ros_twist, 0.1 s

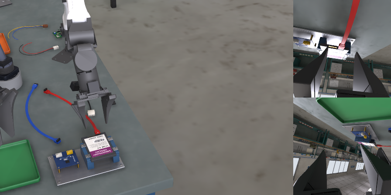R 284 -300 113, 81 5 -58, -33 85 -40, 75. L 418 -85 64, 46 -36 -81, 62 78 1, 57. Camera 1065 -954 939, -39 71 -59, 87 49 0

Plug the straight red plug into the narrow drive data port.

right_twist: {linear: {x: 0.000, y: 0.000, z: 0.000}, angular: {x: 0.00, y: 0.00, z: 0.00}}
right_gripper: {position: 0.075}
left_twist: {linear: {x: -0.028, y: 0.022, z: 0.144}, angular: {x: -0.06, y: -0.05, z: 0.00}}
left_gripper: {position: 0.069}
